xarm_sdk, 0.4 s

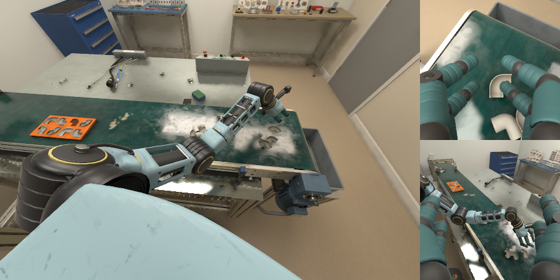R 366 -214 533, 17 97 -16, 98 -16 9, 112, tips 19 -66 131, 19 66 131, -19 66 131, -19 -66 131. L 681 -4 98, 56 -43 -71, -61 -80 0, 26, tips 19 21 131, 19 -21 131, -19 -21 131, -19 21 131. Base. Head 30 55. Camera 116 35 559, 49 29 -82, 50 -87 0
right.set_servo_cartesian([366.3, -214.0, 532.6, 150.4, -79.3, 110.0])
right.set_gripper_position(850)
right.move_thumb(18.6, -65.8, 131.2)
right.move_index(18.6, 65.7, 131.2)
right.move_middle(-18.6, 65.7, 131.2)
right.move_ring(-18.6, -65.7, 131.2)
left.set_servo_cartesian([681.2, -3.9, 98.1, 179.6, -45.0, -37.0])
left.set_gripper_position(197)
left.move_thumb(18.6, 21.0, 131.2)
left.move_index(18.6, -21.0, 131.5)
left.move_middle(-18.6, -20.8, 131.4)
left.move_ring(-18.6, 20.8, 131.4)
base.move(0.0, 0.0, 0.0)
head.move(30.0, 55.0)

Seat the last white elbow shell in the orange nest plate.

right.set_servo_cartesian([366.7, -215.5, 532.3, 150.4, -79.4, 110.0])
left.set_servo_cartesian([681.6, -4.5, 77.7, 179.7, -44.9, -36.8])
left.set_gripper_position(112)
left.move_thumb(18.6, 16.0, 131.2)
left.move_index(18.6, -15.0, 131.5)
left.move_middle(-18.6, -14.8, 131.4)
left.move_ring(-18.6, 14.8, 131.4)
base.move(0.0, 0.1, 0.0)
head.move(30.1, 54.9)
